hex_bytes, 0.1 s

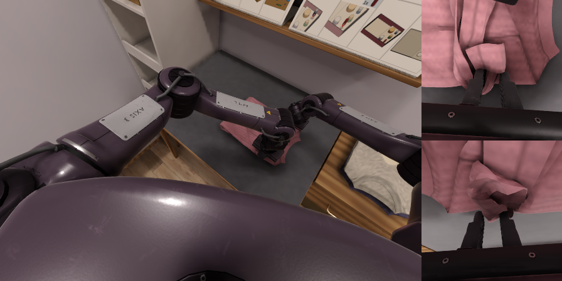R 401 622 430, 37 84 40, -73 0 68, 21. L 239 624 265, 17 97 19, 73 0 -68, 21. Base. Head 11 62. Camera 658, 0 88 47, 100 0 0

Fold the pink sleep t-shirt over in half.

8007EC802800800800CA37FF8147FD7F8801800C9C800800800800800
